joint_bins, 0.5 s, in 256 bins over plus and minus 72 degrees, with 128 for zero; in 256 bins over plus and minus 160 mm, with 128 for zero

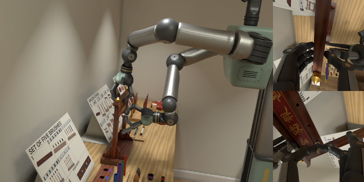R joints 69 -12 -129 73 -66 -97 35, 600 65 254, 100 2 -7, -7 34 -94, 0, tips 0 -11 128, 23 78 145, 0 7 130, -23 89 140. L joints 98 8 -110 71 -71 8 153, 635 41 329, 12 -1 -99, -99 0 -12, 25, tips 0 23 145, 23 -20 146, 0 -19 147, -23 -19 147. Torso joints 928. Base. Camera 365 1404 743, 13 -96 -25, -98 -16 9

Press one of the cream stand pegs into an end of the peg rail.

128 128 129 128 128 127 128 0 128 128 128 128 128 128 128 128 128 128 128 128 128 128 128 128 128 128 128 11 128 108 118 128 139 124 128 139 124 128 139 123 128 128 128 128
